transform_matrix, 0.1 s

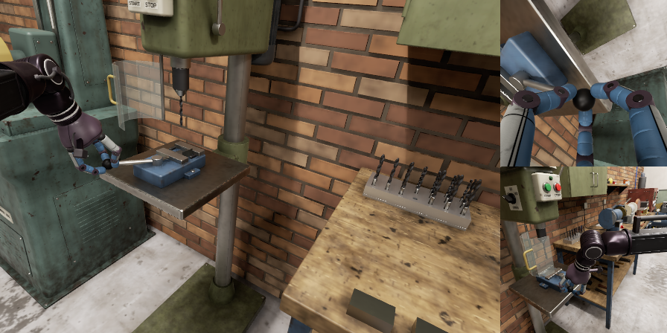R 894 -177 84, 30 -34 -89, 36 91 -22, 23, tips 0 -18 146, 17 8 145, -17 13 146. Camera 195 -340 436, 86 -25 -45, -23 -97 10
matrix: -0.882 0.362 0.300 0.894 0.256 0.905 -0.339 -0.177 -0.394 -0.222 -0.892 0.084; gripper: 0.023; thumb: 0.000 -0.018 0.146; index: 0.017 0.008 0.145; middle: -0.017 0.013 0.146

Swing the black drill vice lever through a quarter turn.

matrix: -0.914 0.215 0.345 0.851 0.112 0.949 -0.293 -0.198 -0.390 -0.230 -0.892 0.084; gripper: 0.008; thumb: 0.000 -0.005 0.140; index: 0.001 0.001 0.137; middle: 0.001 -0.002 0.135
